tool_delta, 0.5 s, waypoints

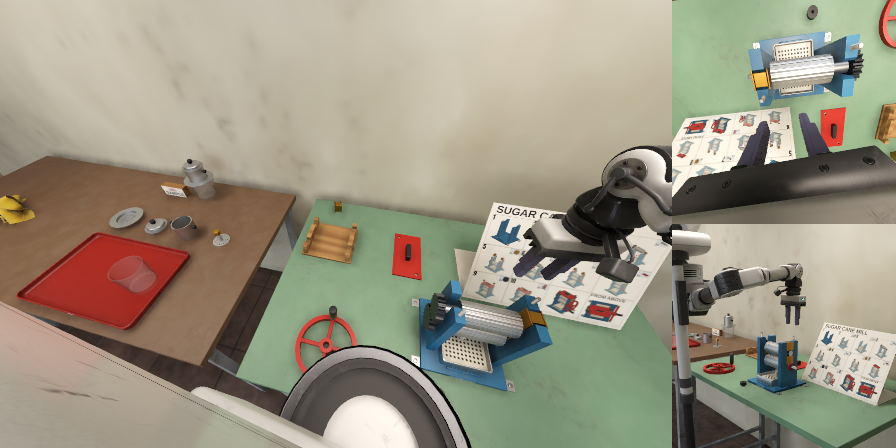R 386 381 228, 0 100 0, -99 0 13, 42. Base. Camera 670, 0 73 68, 100 0 0

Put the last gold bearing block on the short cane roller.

R500500500500500500500 B520482558
